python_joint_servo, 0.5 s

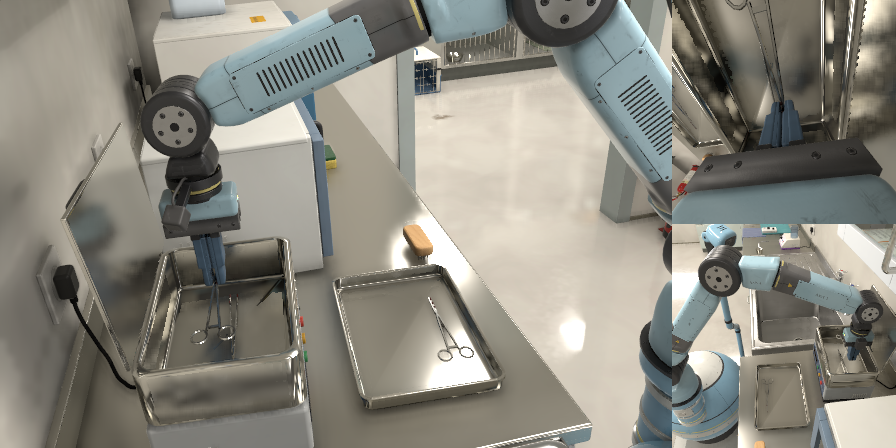R joints -84 32 -3 78 1 70 85, 266 721 182, 0 -1 -100, 8 100 -1, 5. Camera -457 665 623, 87 -14 -48, -20 -98 -7
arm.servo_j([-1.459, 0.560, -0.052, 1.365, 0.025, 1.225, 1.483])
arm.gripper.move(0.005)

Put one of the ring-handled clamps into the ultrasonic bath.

arm.servo_j([-1.465, 0.629, -0.045, 1.372, 0.027, 1.144, 1.494])
arm.gripper.move(0.000)
